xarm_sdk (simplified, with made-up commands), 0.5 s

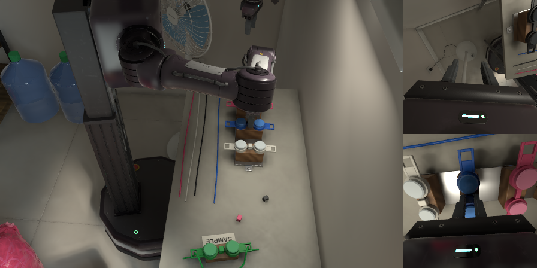R 422 -123 81, 0 0 -100, 22 98 0, 17. L 502 292 195, 0 0 -100, -55 -83 0, 47. Base. Camera 133 -992 1057, 8 65 -76, 99 -13 -1
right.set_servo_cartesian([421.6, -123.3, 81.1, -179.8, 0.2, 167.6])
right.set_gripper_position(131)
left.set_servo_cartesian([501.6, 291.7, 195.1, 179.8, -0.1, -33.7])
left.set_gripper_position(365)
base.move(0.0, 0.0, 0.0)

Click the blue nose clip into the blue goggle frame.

right.set_servo_cartesian([420.7, -123.3, 69.1, -179.8, 0.2, 167.5])
right.set_gripper_position(0)
left.set_servo_cartesian([500.9, 291.8, 195.5, 179.8, -0.1, -33.7])
